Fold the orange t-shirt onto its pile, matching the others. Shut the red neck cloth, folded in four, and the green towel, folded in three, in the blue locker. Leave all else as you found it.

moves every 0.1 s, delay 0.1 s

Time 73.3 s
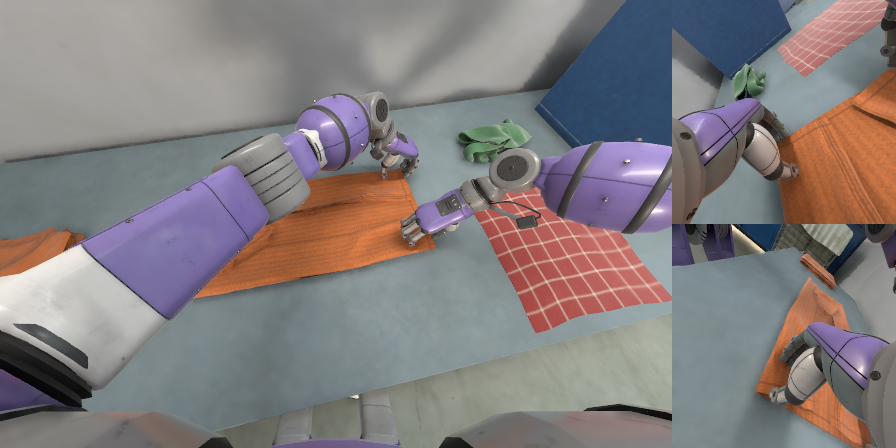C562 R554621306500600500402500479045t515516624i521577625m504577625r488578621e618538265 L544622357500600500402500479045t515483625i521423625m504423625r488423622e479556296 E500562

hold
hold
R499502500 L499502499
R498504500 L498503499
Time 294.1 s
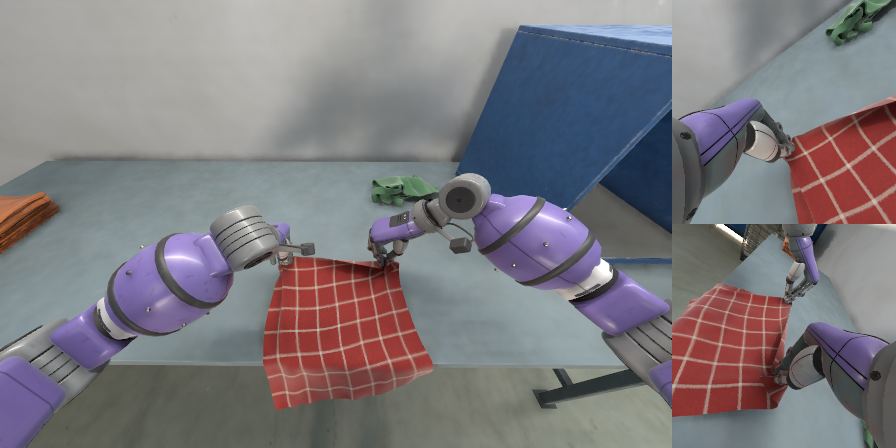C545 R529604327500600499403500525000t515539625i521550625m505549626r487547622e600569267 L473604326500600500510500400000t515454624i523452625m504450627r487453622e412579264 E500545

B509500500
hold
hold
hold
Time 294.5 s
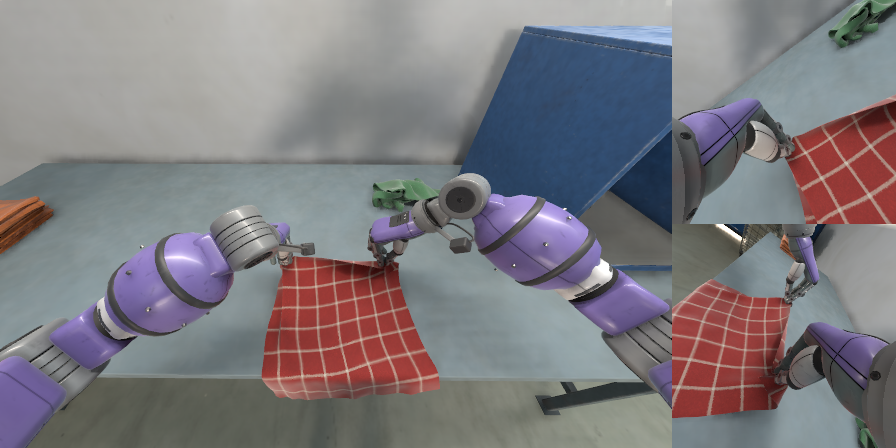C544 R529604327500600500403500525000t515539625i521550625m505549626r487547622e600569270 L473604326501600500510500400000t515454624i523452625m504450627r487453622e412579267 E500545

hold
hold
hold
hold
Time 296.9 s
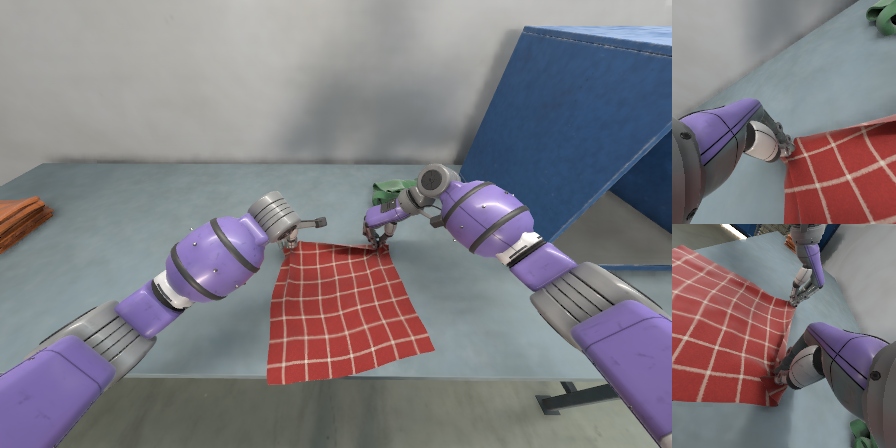C544 R529615349500600499401500515000t515539625i521550625m505549626r487547622e584569282 L472615348500600499528499404000t515454624i524452625m504450627r487453622e423581273 E500545

R501509524501497499500 L498509523501495501500
R502509523501497499500 L497508523501495500500
R502507519500497500500 L497507519500496500500
R502504514500498500500 L498504514500497500500
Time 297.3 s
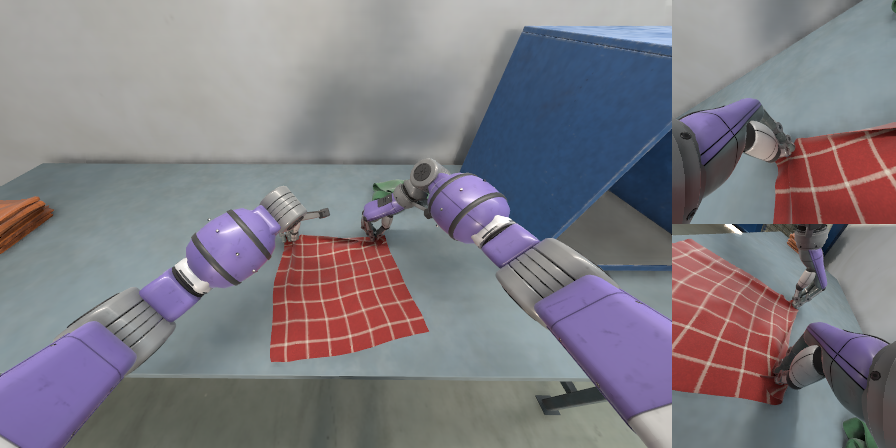C544 R529618359499600500401500510000t515540625i521550625m505549626r487547622e574565289 L471618358500600500534500406000t515454624i524452625m504450627r487453622e428579278 E500545

R502503507501499499500 L498502507
hold
R502502500500500499500
hold
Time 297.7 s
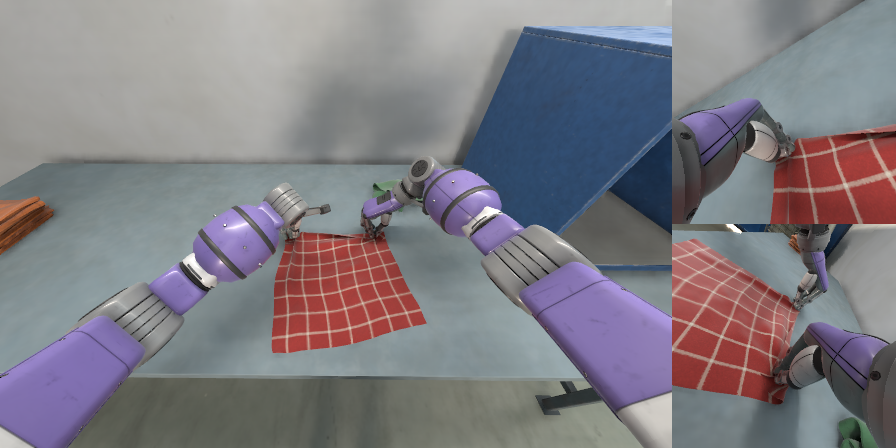C544 R529619362499600500400499508000t515540625i521550625m505549626r487547622e568562293 L471619360501600500536499407000t515454624i524452625m504450627r487453622e431579280 E500545

hold
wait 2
Rt506544473i496473485 L497501501t502483492m501509495
R503502501500501499500t504531484i498484492m500495496r499507501 L496501502t502493496i497504498m500501497r499493501
Rt501503496i499506499m499513500r499516501 L496500502t501512500i499489501m500488498r499484501
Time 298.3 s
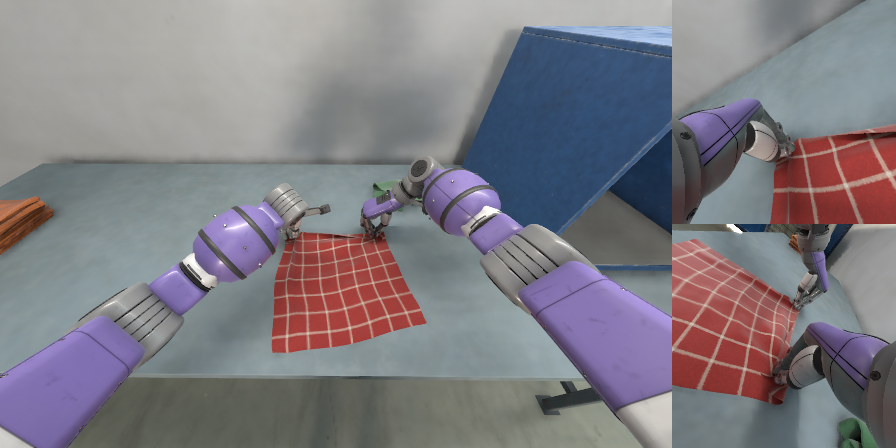C544 R529619362500600500400500508000t515540625i522550625m505549626r487547622e568562293 L471619361501600500536500407000t515454624i524452625m504450627r487453622e431579280 E500545

Rt500481500i500520501m500522500r500524500 Lt500526501i499478501m500475500r499476500
Rt501476500i500523499 Lt501528502i500477501m501482499r500482500
Rt501477501i500522499m500515499r501509499 L500500500501500501500t500519501i498481500m500486499r502491499
Rt500491500i500509499m500507500r501506499 Lt500507500i498491500m500496499r501494499
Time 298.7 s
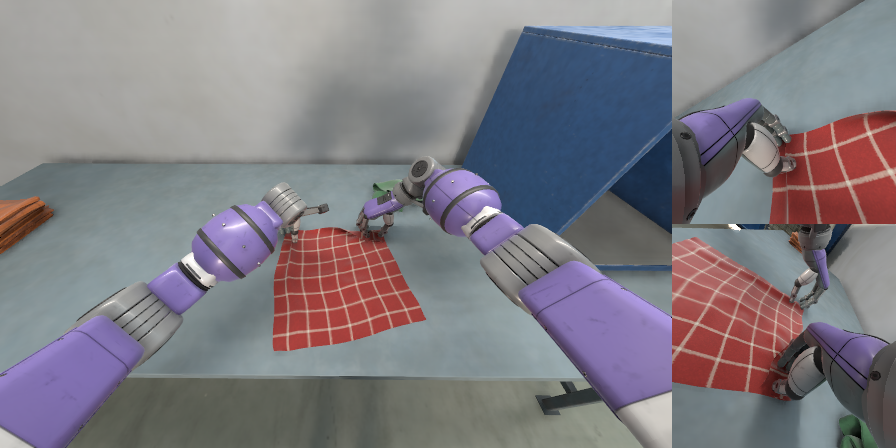C544 R530620362500600500400500509031t515523624i521570626m504570625r487570622e568562293 L470619361500600500536500407033t515478625i522431626m504428626r486430623e431578279 E500545

Rt500499500i500502500m500503500 L500500499500500500500t500501500
Rr500504500 L500500500i500500499
L500500500i500501500
Ri500499500
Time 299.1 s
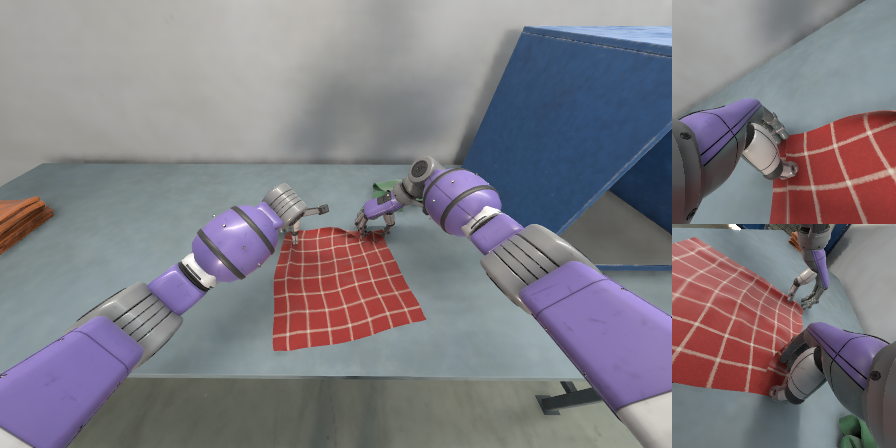C544 R530620362501600500400500509040t515519624i521575625m504574625r488574621e568562293 L470620361500600500536500407040t515481625i521426625m504426626r487426622e431578279 E500545

hold
hold
R500501499
hold
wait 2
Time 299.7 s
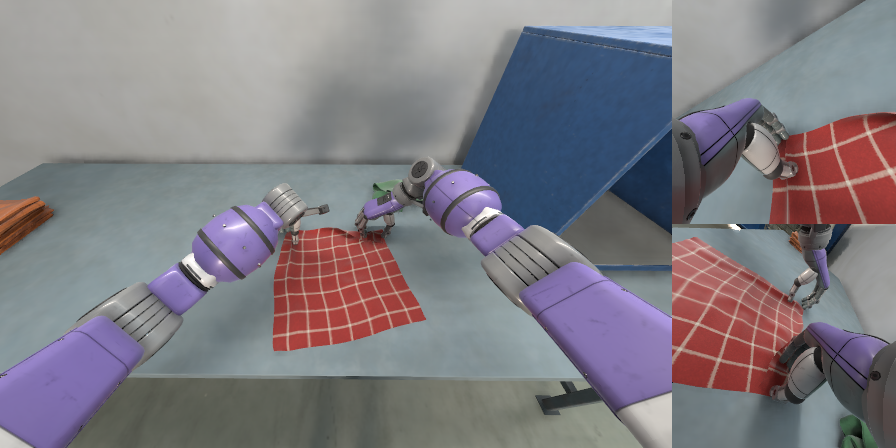C544 R530620362501600500400501509040t515519624i521574625m504574625r488575622e568562292 L470619361500600500536500407040t515481625i521426626m504426626r487426622e431578279 E500545

R499491506 L500492505
R498482511 L501484510
R499477509500505500500 L500478507499501499500
R501477503500510500500 L500478500499503499500
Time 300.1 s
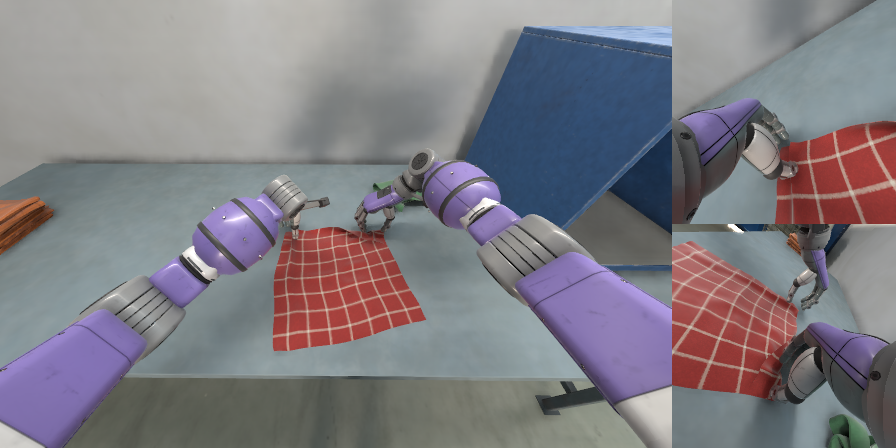C544 R529615365500600500400500510040t515519624i521574625m504574625r488575622e566559294 L470615363500600500536500407040t515481625i521426626m504426626r487426622e432577281 E500545

R504479497500514500500 L500479494500504500500
R503482494500516501500 L499482490500503501500
R503489493500516501500e526507487 L499489488500503500500
R503494493500516500500e524505487 L499494487500504500500
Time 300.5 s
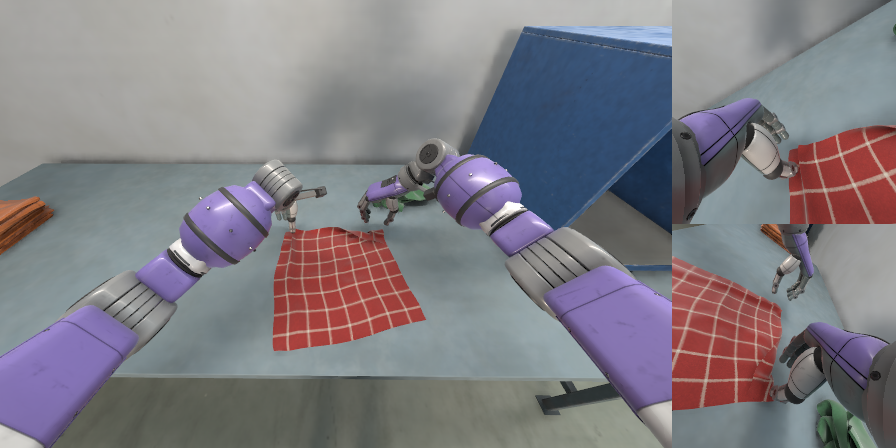C544 R530606363500600500405500531040t515519624i521574625m504574625r488575622e576561291 L470606361500600500532500405040t515481625i521426626m504426626r487426622e429575282 E500545

R503498491500516500500 L499498486500504500500e488500494
R502500489500516501500 L500499485500504500500
R502501488500515501500 L501500484500504500500
R502502487500515501500 L501502483500503500500
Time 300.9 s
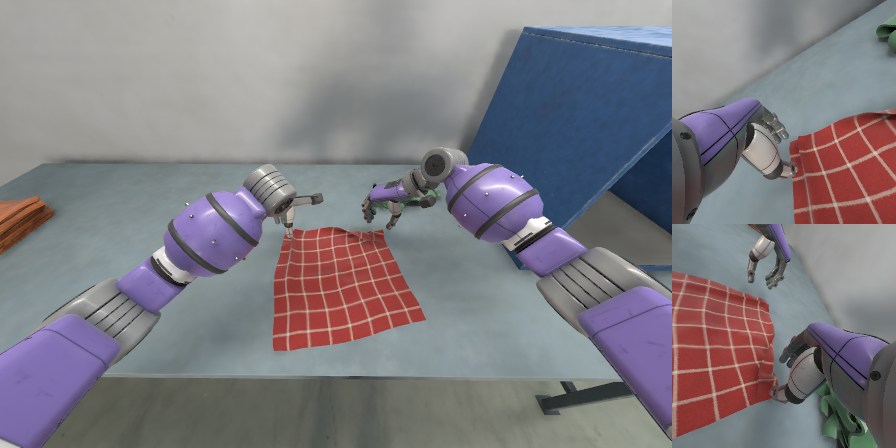C544 R531606359500600500415500552040t515519624i521574625m504574625r488575622e585564284 L470606354500600500526500403040t515481625i521426626m504426626r487426622e424575279 E500545

R503502485500516500500 L501502482500503500500
R503501484500516500500 L500502481500504500500
R502502484500516501500 L501503479500504500500
R502503483500516501500 L501503479500504500500
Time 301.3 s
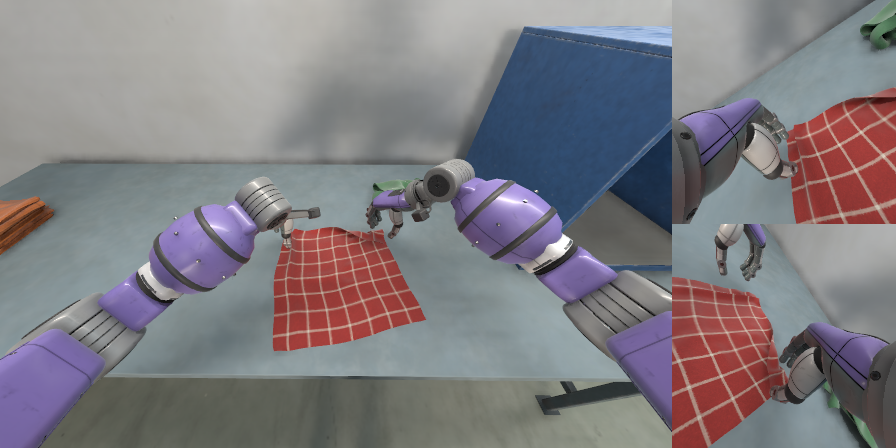C544 R532606353500600501430499571040t515519624i521574625m504574625r488575622e592567278 L470606346500600501520501402040t515481625i521426626m504426626r487426622e420577275 E500545

R502504483500515500500 L501503480500504500500
R502504483500516500500 L501504480500504500500
R502505484500516500500 L501505479500504500500
R502507484500515501500 L501507478500504500500e488502488
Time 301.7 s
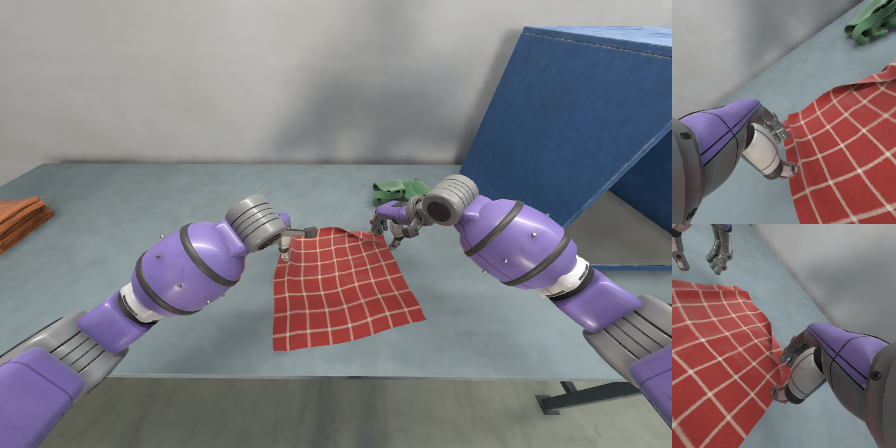C544 R533608346499600502449498586040t515519624i521574625m504574625r487575622e597571271 L471608337500600502515502401040t515481625i521426626m504426626r487426622e416579269 E500545

R502510483501516501500 L501510478501504500500e488502487
R502513483501515500500 L501513478501504500500
R501512486501512500500 L501512482501503500500
R501509490500509500500 L500509488500502500500
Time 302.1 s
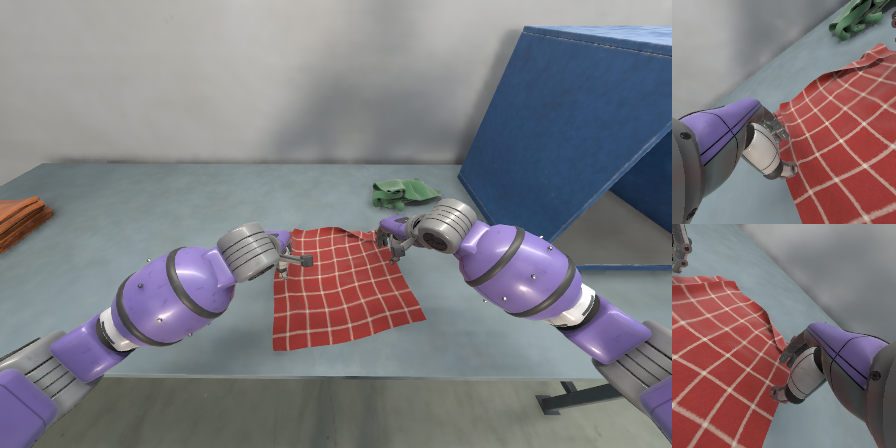C544 R534612338499600503469497595040t515519624i521574625m504574625r487575622e598575265 L471612328500600503509503400040t515481625i521426626m504426626r487426622e411581263 E500545

R500505495500505500500 L500505493
hold
hold
hold
R502502503 L496502502
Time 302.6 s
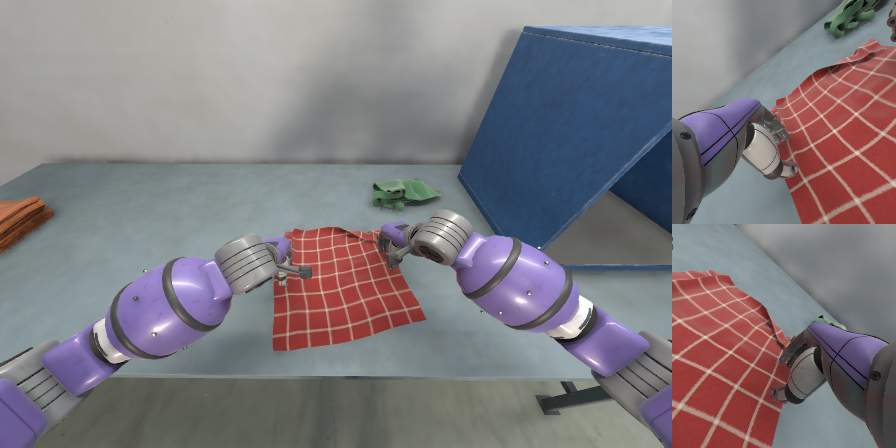C544 R534614337499600503475496597040t515519624i521574625m504574625r487575622e598577262 L471614325500600503507503400040t515481625i521426626m504426626r487426622e409582260 E500545

R503505506 L493505503
R504509507 L491510503
R504513506 L491513503501500500500
R503513503 L494512502
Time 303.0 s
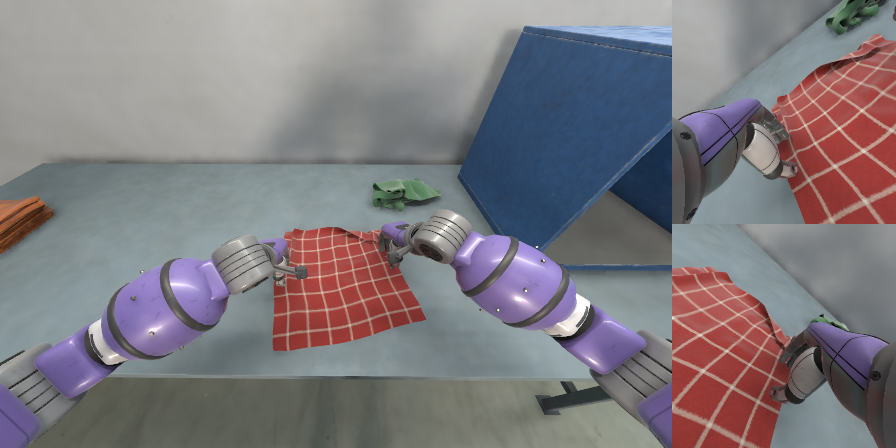C544 R536616339499600503475497597040t515519624i521574625m504574625r487575622e598578263 L469616326500600503507503400040t515481625i521426626m504426626r487426622e408581259 E500545

R501510501 L497510500
R500506500 L499506500
hold
L500500500
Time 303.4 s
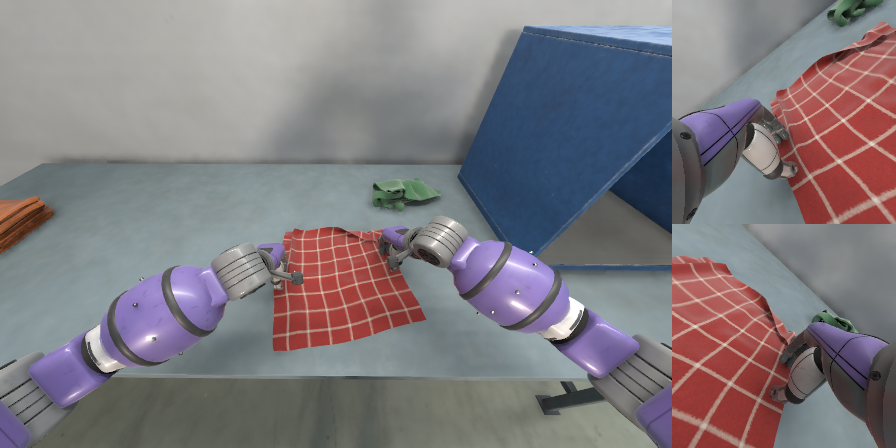C544 R536620339499600503475497597040t515519624i521574625m504574625r487575622e597579262 L467620327500600504507504400040t515481625i521426626m504426626r487426622e407582257 E500545

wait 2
R500501500 L500501500
R500503500 L500503500
R500504500 L500503500
R500505500 L500504500
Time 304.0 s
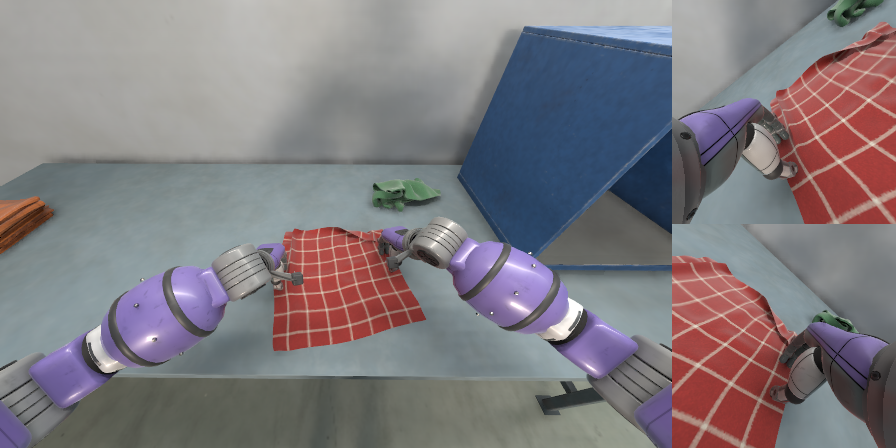C544 R536621340499600504475496597040t515519624i521574625m504574625r487575622e597579262 L467621327500600504507504400040t515481624i521426626m504426626r487426622e407582257 E500545

hold
Lt501500500
R501504500
hold
L500503500
hold
Rt500500501
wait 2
Rt500505500i500496500m500495500r500495500 Lt501495500i500507499m500506499r500505500
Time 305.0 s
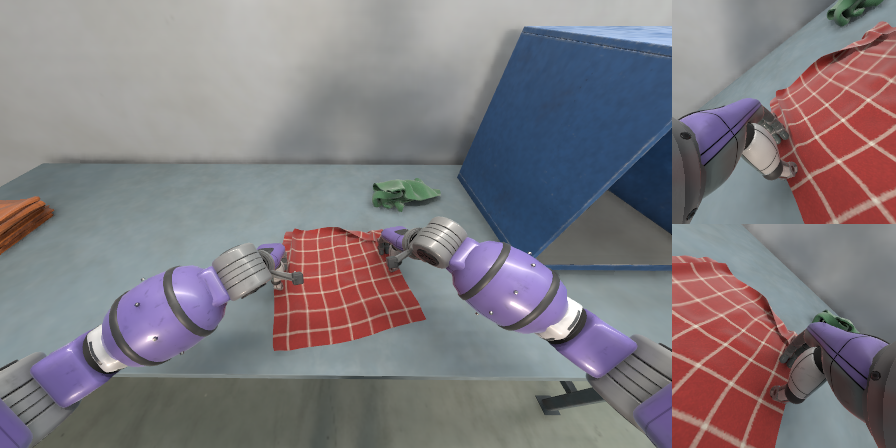C544 R536621340499600503475497597040t515520625i521574625m504574625r488575622e597579262 L467621327500600504507504400040t514481624i521426626m504426626r487426622e407582257 E500545

R501504500t500506500
Ri500496500m500495500r500495500 Li500506500m500505500r500505500
Rt500506499i500496500m500495500r500495500 Lt500495500i500504500m500504500r500505500
Rt500506499i500496500m500495500r500495500 Li500504500m500504500r500505500
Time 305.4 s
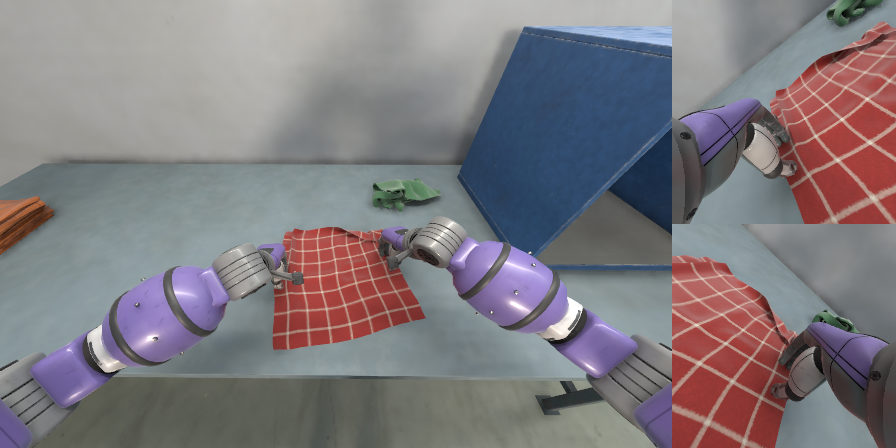C544 R536621340499600503475497597031t515523625i521570625m504569625r488570622e597579262 L467621327500600504507504400031t515478624i521433625m504431625r487431622e407582257 E500545

R500503500t500505500i500496500m500495500r500495500 Lt500495500i500505500m500505500r500505500
Ri500496500m500495500r500495500 Lt501495500i500505500m500504500r500505500
R500503500t500503500i500496500m500495500r500495500 Lt501494500i500505500m500504500r500505500
Rt501504500i500496500m500495500r500495500 Lt501494500i500505500m500505500r500505500
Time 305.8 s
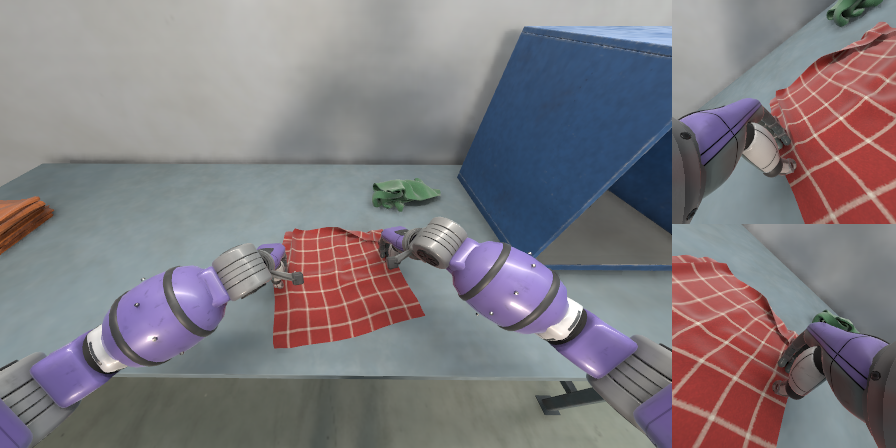C544 R536621340499600503475497597021t514528624i521565625m504563625r488563622e597579262 L467621327500600503507503400022t514475625i521439625m504437625r487437622e407582257 E500545

R501504501t501505500i500496500m500495500r500495500 Lt501494500i500505500r500505500
R501504501i500496500m500495500r500495500 Lt500494500i500505500m500505500r500505500
Rt500504500i500496500m500495500r500495500 L499503501t500493500i500505500m500505500r500505500
Rt500505500i500496500m500495500r500495500 Lt500493500i500505500m500505500r500505500
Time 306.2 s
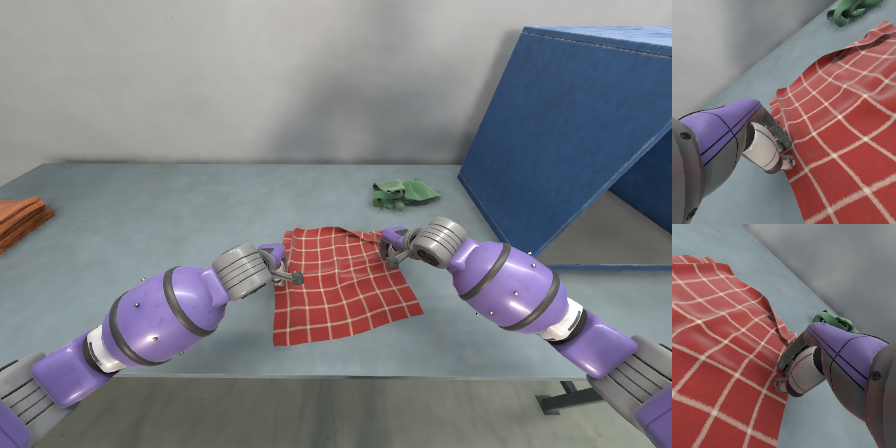C544 R536621340499600503475496597011t515532624i521560625m504556625r487557622e597579262 L467621327500600504507504400012t515470625i521445626m504442625r487443622e407582257 E500545

Rt500505500i500495500m500495500r500495500 Lt500493499i500506499m500505500r500505500
Rt500505500i500495500m500495500r500494500 Lt500492499i500506499m500505500r500505500
Rt500505500i500495500m500494500r500494500 Lt500493499i500505499m500505500r500506500
Rt500506500i500495500m500494499 Lt500494500m500505500
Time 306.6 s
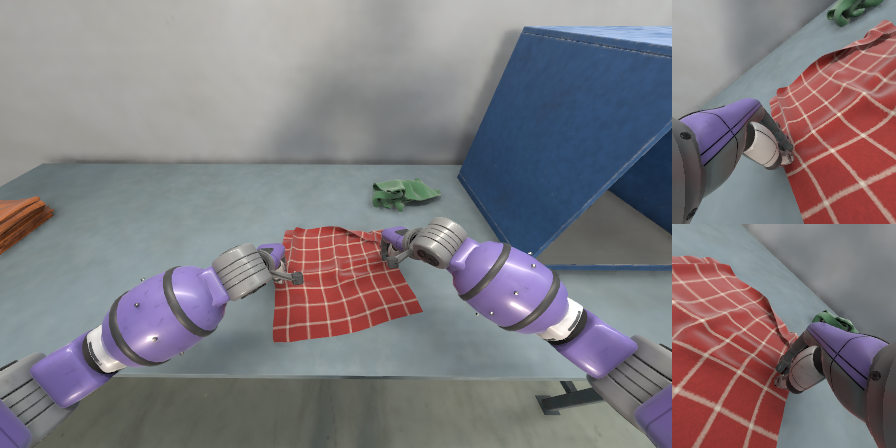C544 R536621340499600504475496597002t515536625i521555625m504552626r487551622e597579262 L467621327500600504507504400000t515464625i521451625m504448625r487449622e407582257 E500545

Rt500507500i500495500m500498499 Lt500494500m500505500
Rt500502499i500494499 Lt500492499
Rt501512497m500495498 Lt500491499
Rt503528488i498484493m501489495 Lt501487497i500504499m500504498
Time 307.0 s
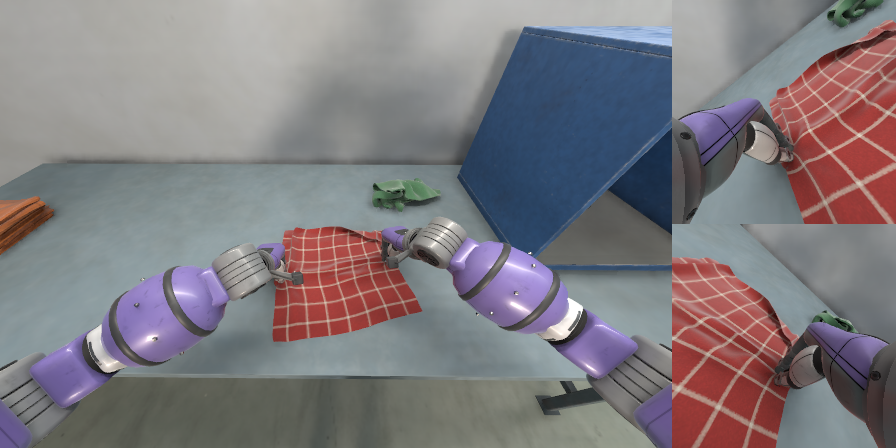C544 R536621340499600504475496597000t515537626i521552626m504551626r487547622e597579262 L467621327500600504507504400000t515462626i521451625m504451626r487453622e407582257 E500545

R501504499t506543477i497477488m501485492 Lt503472488i498514494m501509495
Rt507547472i498473485m502484491 Lt506458476i497523488m502514492
R501504500 Lt507455472i495526485m502515491
Lt507463475i494522487
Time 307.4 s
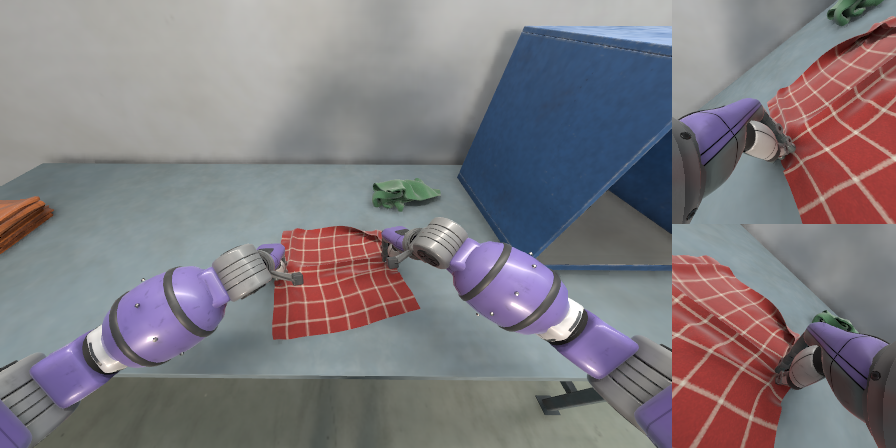C544 R536621340499600504475496597000t513540625i521551626m504550626r487547622e597579262 L467621327500600504507504400000t514450622i523454624m504455624r487453622e407582257 E500545

Ri497475486 L500502499t507466477m502511493
L500503500i496523486
L500503500t507467478
hold
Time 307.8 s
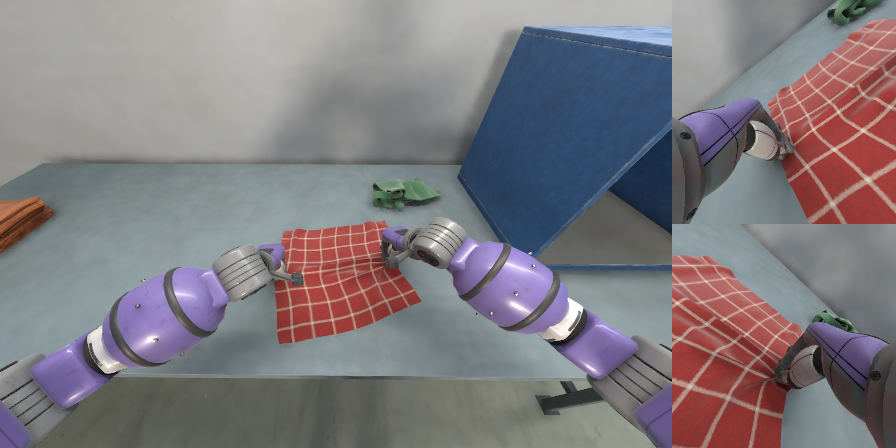C544 R536621340499600504475496597000t513541624i521550625m503549626r487547622e597579262 L467621327500600504508504400000t514448621i522454624m504455624r487453622e407582257 E500545

hold
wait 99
L502495501
L503491501499501500500
L502493501
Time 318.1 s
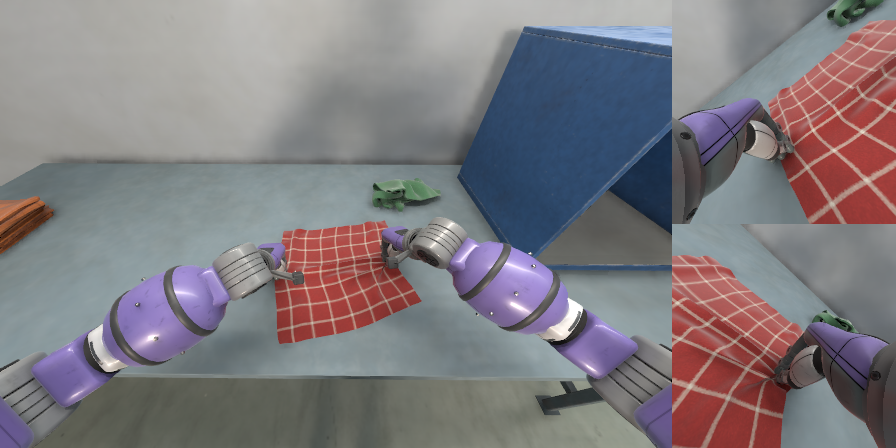C544 R536621340499600504475496597000t513541624i521550625m503549626r487547622e597579262 L468620327500600504507504400000t514447621i522453624m504455624r487453622e407582257 E500545

hold
hold
Lt501510503i499496501m500495501r500496500
hold
hold
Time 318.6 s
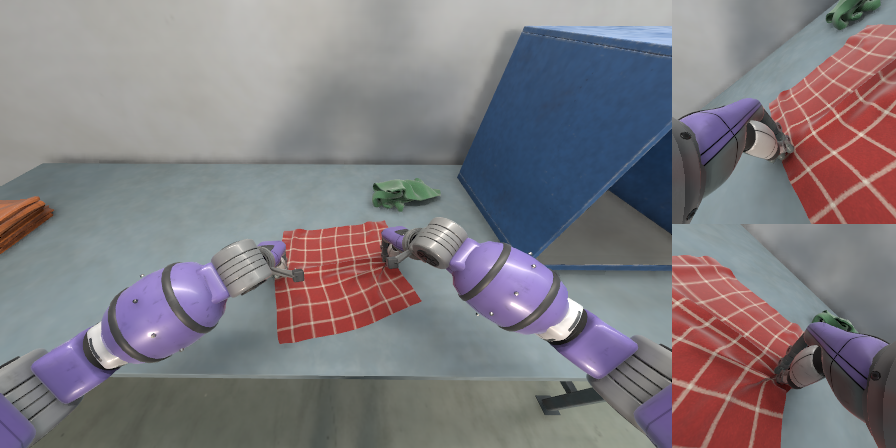C544 R536621340499600504475496597000t513541624i521550625m503549626r487547622e597579262 L468619327500600503507503400000t514447621i522452625m503454625r487452622e407582258 E500545

Lt504485492i498513494m501504497
Lt505477487i497518491m501507496
L503501503499498500500t504485491i498512494m501502497r500497500
L508501505498496500500t502508501i498495500m499489501r500487501
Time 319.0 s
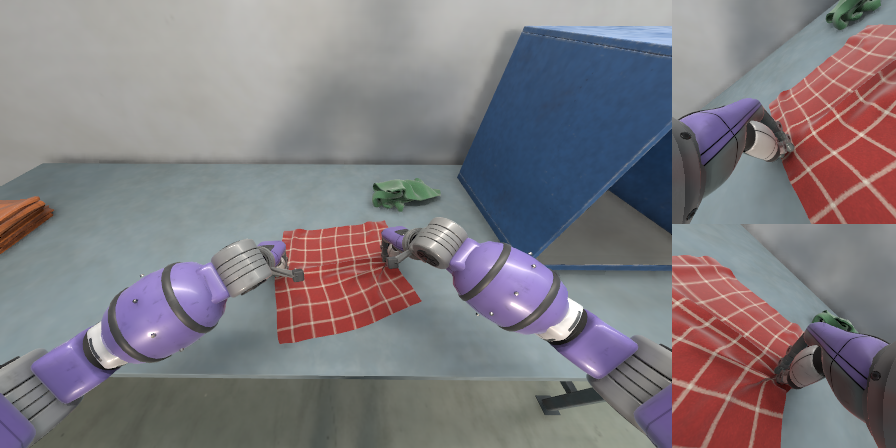C544 R536621340499600504475496597000t513541624i521550625m503549626r487547622e597579262 L468619327500600503507503400000t514446620i523452624m503452624r487449622e407582258 E500545

L508501505499496500500t502527504i500479502m500479502r500482500
Lt501534505i500477502m500480502r500480500
Lt501534506i501481502m500485502r500488499
Li498488500m501490500r500493500
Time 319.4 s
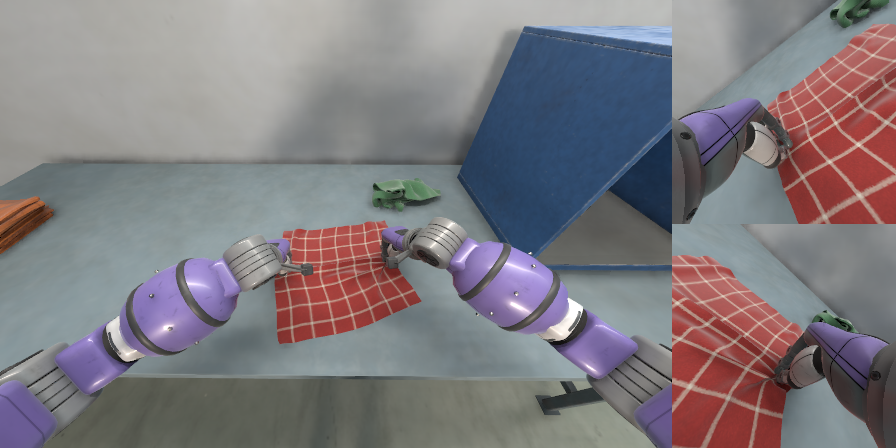C544 R536621340499600504475496597000t513541624i521550625m503549626r487547622e597579262 L470619328500600502511502401010t515463623i523438625m503436625r487432622e411583260 E500545

hold
hold
hold
hold
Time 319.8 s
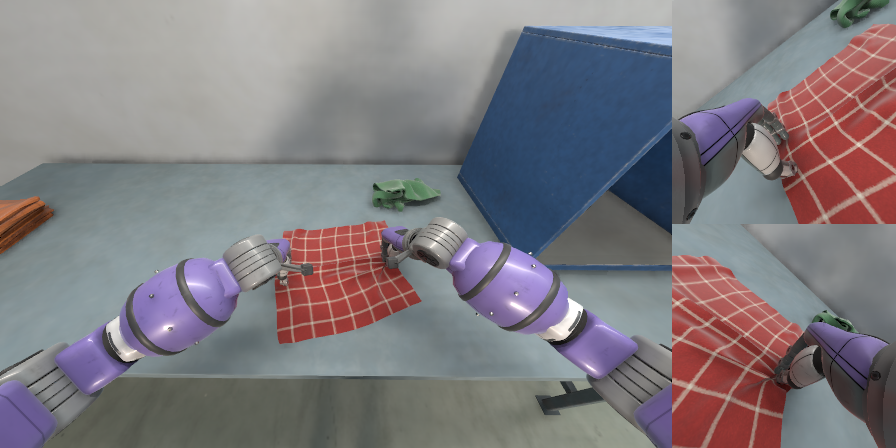C544 R536621340499600504475496597000t513541624i521550625m503549626r487547622e597579262 L470619328500600502511502401039t515480624i521426626m504426625r487425622e411583260 E500545

hold
L500503502498498500500
L500505503498497500500
L500504502499498500500
hold
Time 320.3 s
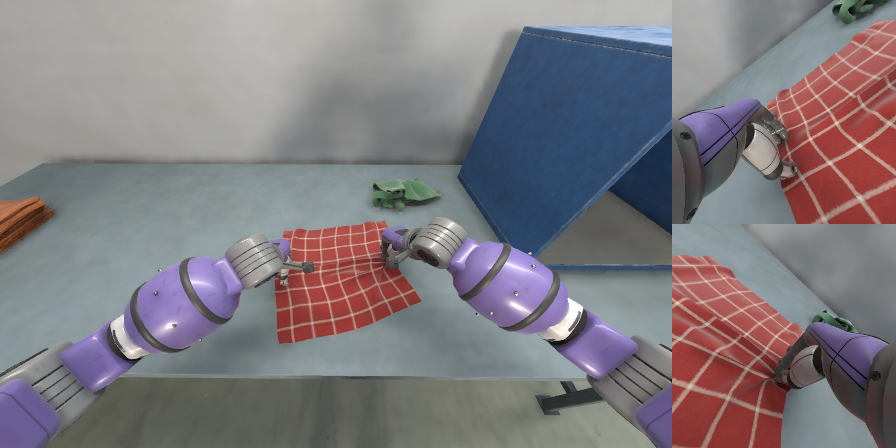C544 R536621340499600504475496597000t513541624i521550625m503549626r487547622e597579262 L470620329500600500514500401039t515481624i521426626m504426625r487425622e412584261 E500545

hold
hold
L501501501
L501502501
L500503500
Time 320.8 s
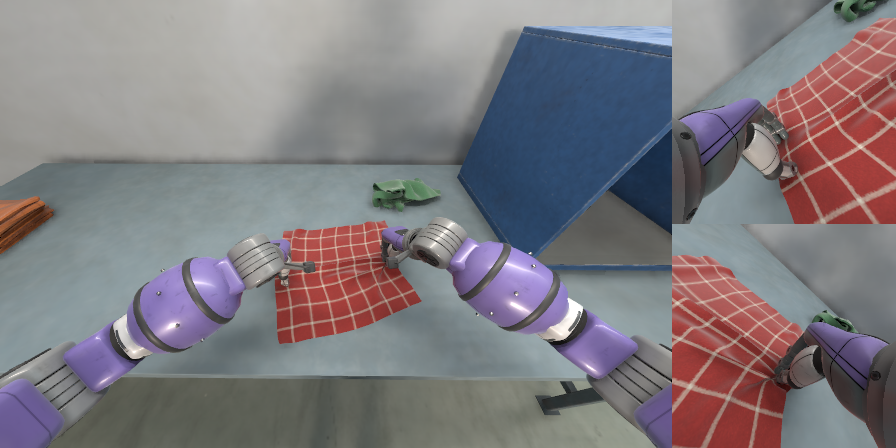C544 R536621340499600504475496597000t513541624i521550625m503549626r487547622e597579262 L470621329500600500514500401039t515481624i521426626m504426625r487425622e412584261 E500545

L500503500
L500504500
L500504500499500500500
hold
Li501499500m500499500
hold
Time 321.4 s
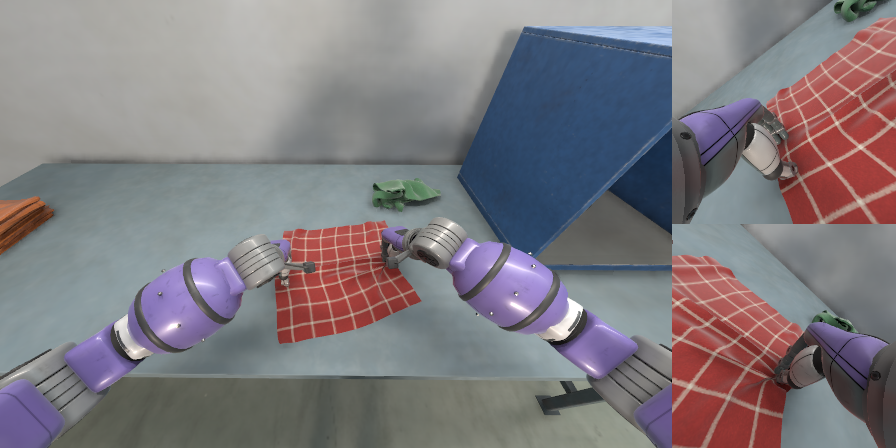C544 R536621340499600504475496597000t513541624i521550625m503549626r487547622e597579262 L470621329500600500514500401039t515480624i521426625m504426625r487425622e413584261 E500545

hold
hold
Lt500499500
L500503499m500499501
hold
L500503500
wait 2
Lt500495500i500504500m500505500r500506500
hold
Li500504500m500505500r500506500
Lt500496500i500504500m500505500r500506500
L500504500t500496500i500504500m500505500r500506500
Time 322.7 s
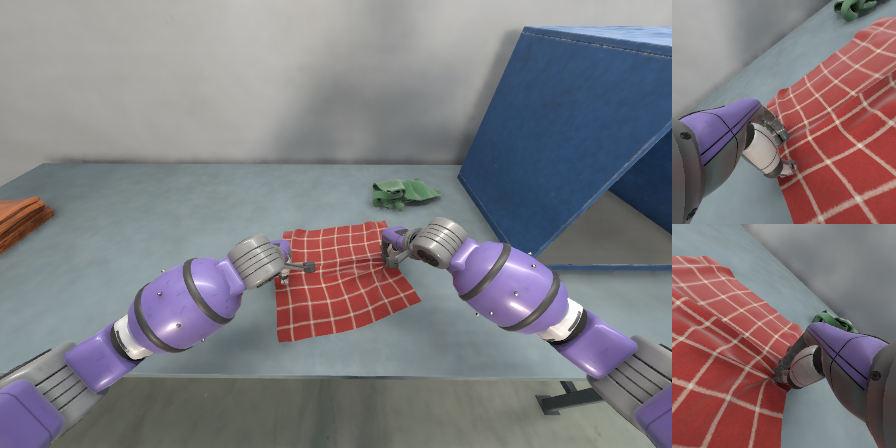C544 R536621340499600504475496597000t513541624i521550625m503549626r487547622e597579262 L470621329500600500514500401032t515477624i521429625m504431625r487431622e413584261 E500545

Lt500496500i500504500m500505500r500506500
Lt500495500i500504500m500505500r500506500
L500503500t500494500i500504500m500505500r500506500
Lt500494500i500504500m500505500r500506500
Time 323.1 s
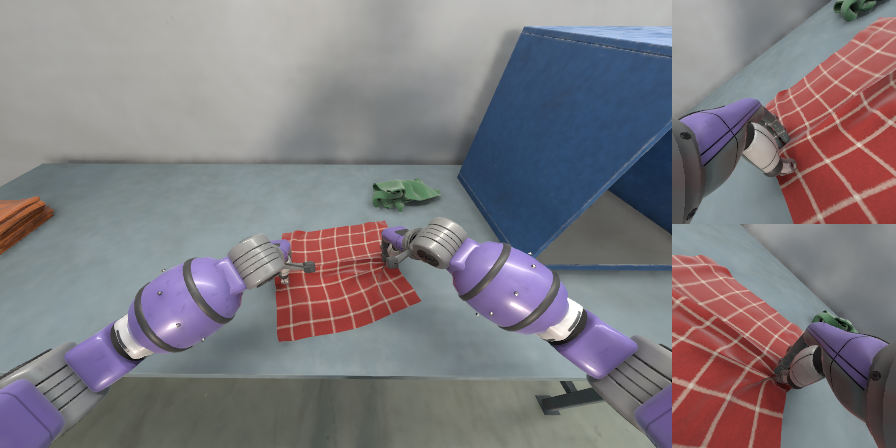C544 R536621340499600504475496597000t513541624i521550625m503549626r487547622e597579262 L470621329500600500514500401025t515475625i521434625m504436625r487438622e413584261 E500545

Lt500493499i500504500m500505500r500506499
Lt501493499i500504500m500505500r500506499
Lt501492499i500504500m500505500r500506500
Li500504500m500505500r500505500
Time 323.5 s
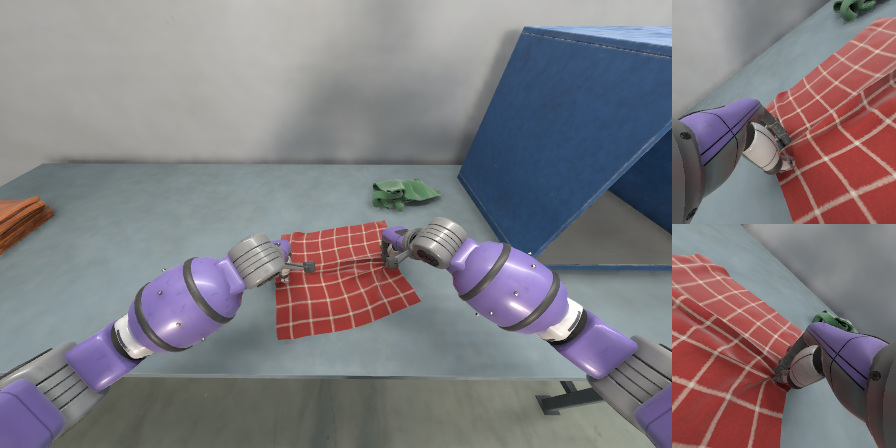C544 R536621340499600504475496597000t513541624i521550625m503549626r487547622e597579262 L470621329500600499514500401014t515470624i521439625m504442625r487446621e413584261 E500545

Lt500496500i500504500m500505500r500505500
Lt500496500i500504500m500505500r500504500
Lt500496500i500504500m500505500
Lt500495500i500504500m500505500
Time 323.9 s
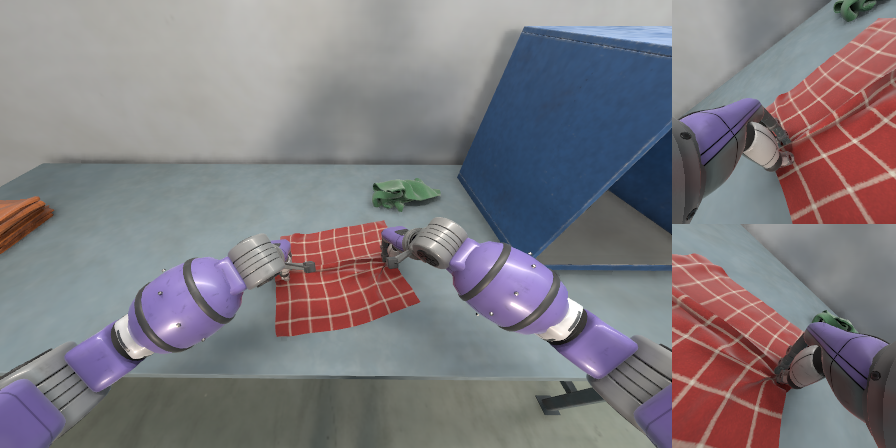C544 R536621340499600504475496597000t513541624i521550625m503549626r487547622e597579262 L470621329500600500514500401004t515465624i521444625m504449625r487452622e413584261 E500545

Lt500494500i500504500
Lt500493500i500504500
Lt500492500i500505500
Lt500491499i500506499
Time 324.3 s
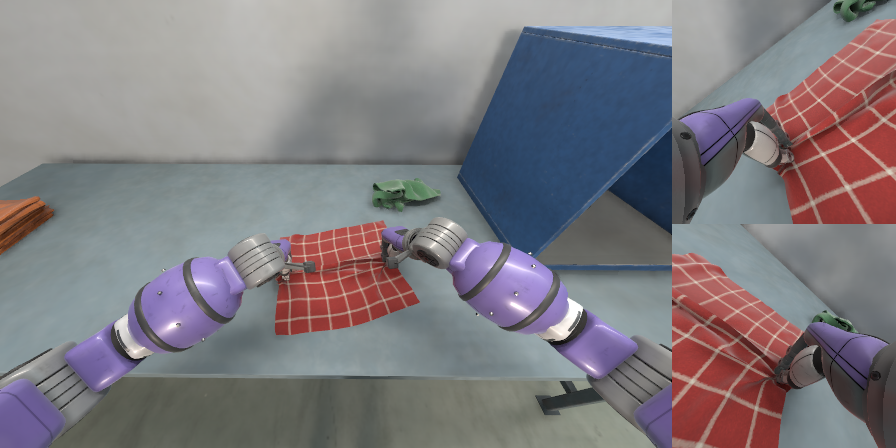C544 R536621340499600504475496597000t513541624i521550625m503549626r487547622e597579262 L470621329500600500514500401000t515463626i521447626m504452626r487453622e413584261 E500545

Lt501484495i499508497m500505498
Lt503467485i498517492m501509495
Lt506455474i496526487m502514492
Lt506453471i498528485m502514491
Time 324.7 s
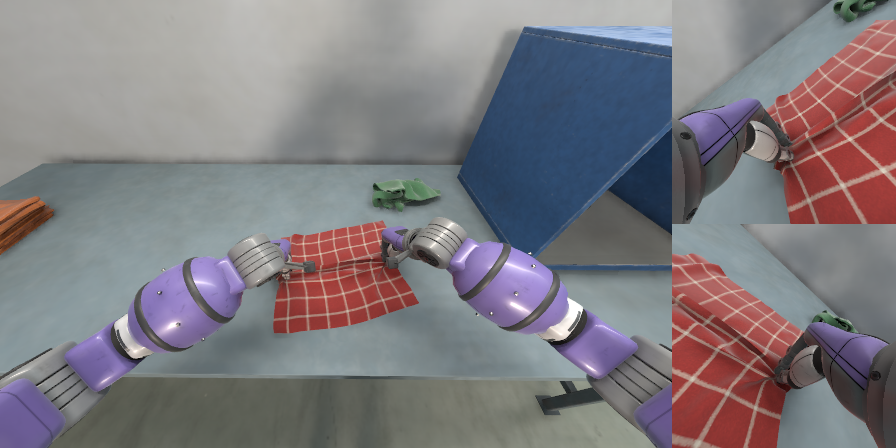C544 R536621340499600504475496597000t513541624i521550625m503549626r487547622e597579262 L470621329500600500514500401000t515461626i520448626m503452626r487453622e413584261 E500545

hold
hold
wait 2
L499503500
R501500499499501500500 L499499500
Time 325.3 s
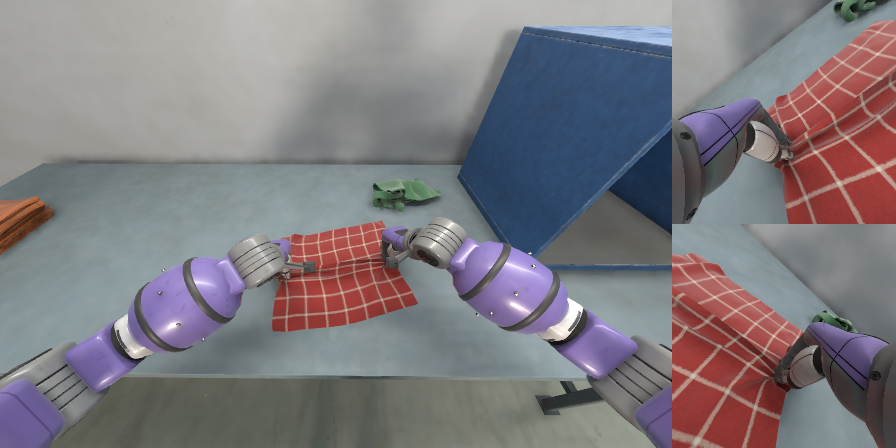C544 R536621340499600504475496597000t513541624i521550625m503549626r487547622e597579262 L470621329500600500514500401000t516460625i521448626m504453625r487453622e413584261 E500545

R501495499498502499500 L498494500500501500500
R501488498498503500500 L498487501500502500500
R501483497498505500500m503484491 L497481502500502500500
R502480495498506500500 L498478502500503500500
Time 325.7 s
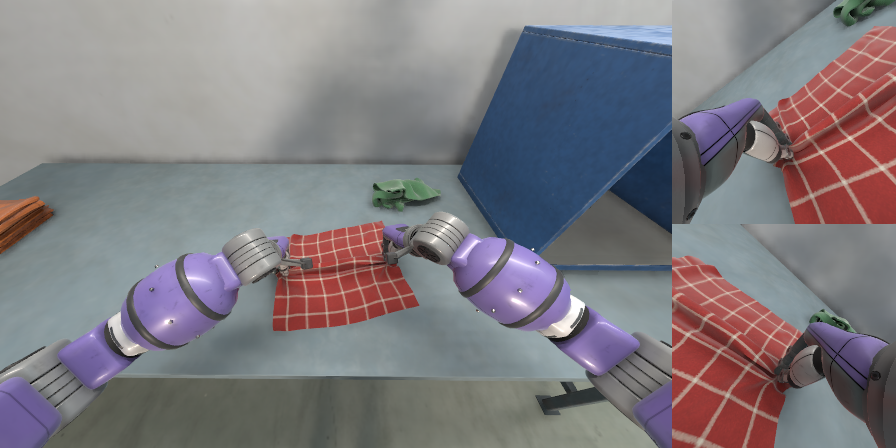C544 R537617339500600502479498598000t513544624i521549625m503550626r487547622e597578262 L470617329500600500512500401000t516459625i521447626m504453625r487453622e412583261 E500545

R502479495499507500500 L497479503500503500500
R502479494499508500500 L497479503500503500500
R502481493499507499500 L498481502500503500500
R502484494499506499500 L498484502500503500500
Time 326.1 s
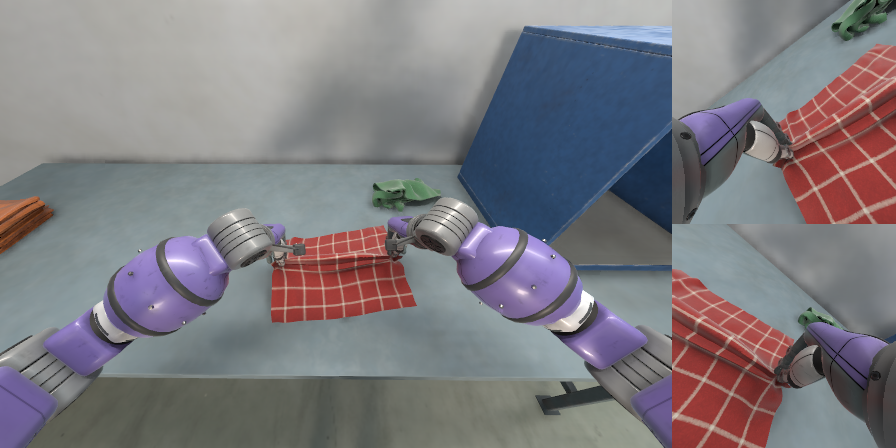C544 R537608336500600500489500599000t513544624i522549625m503549626r487547622e597577264 L469608330500600500508500400000t516459625i521447626m504454625r487453622e410580264 E500545

R502488496499504500500 L499489502
R501494498499502500500 L499496502t505457473
L499499501
hold
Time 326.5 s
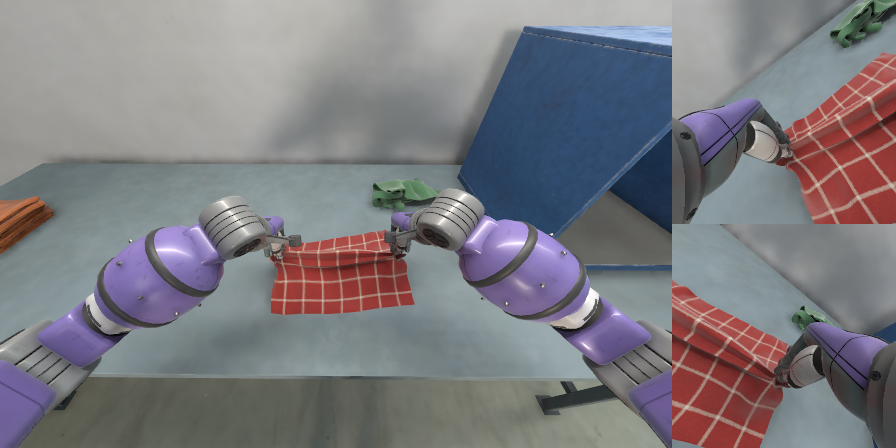C544 R538604334500600499495501600000t513544624i522549625m503549626r487547622e597576265 L468604331500600500506500400000t517457625i521446627m504454625r487453622e410578265 E500545

hold
hold
R500505501501499500500 L500505500
R500511503 L500511499
R500517503500498500500 L501517498
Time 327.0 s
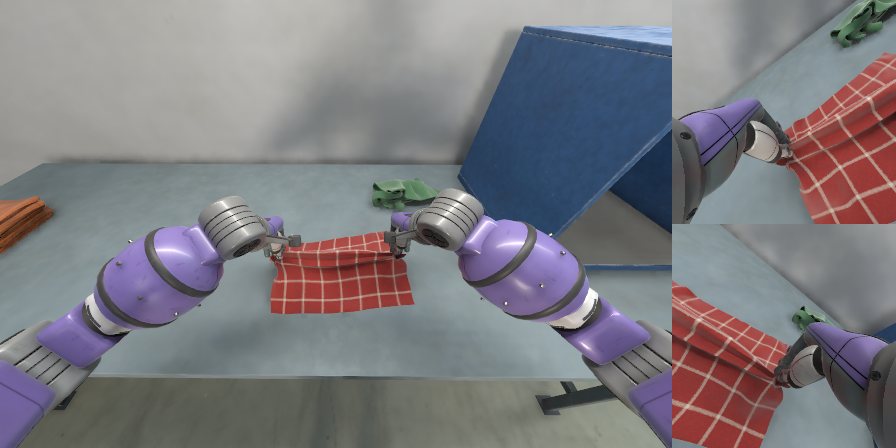C544 R538604335500600499494501600000t513544624i522549625m503549626r487547622e597577265 L468604331500600500506500400000t517457625i521446627m504454625r487453622e410578265 E500545

R500521504501497500500 L501521498500499501500e500504494
R500523504501496500500 L501524499e501505495
R500523504 L501523500500498500500e502506494
R500520503500498500500 L501519499
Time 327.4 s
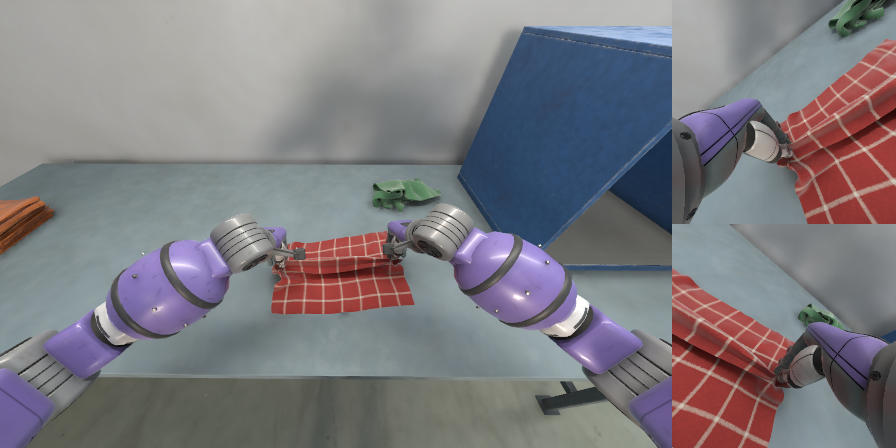C544 R537613336500600500490500599000t513544624i522549625m503549626r487547622e596579263 L468613330499600500507500400000t517457625i521446627m504454625r487453622e410580263 E500545

R500514502501498500500 L501513500500499500500
L500507500
R500502500
hold
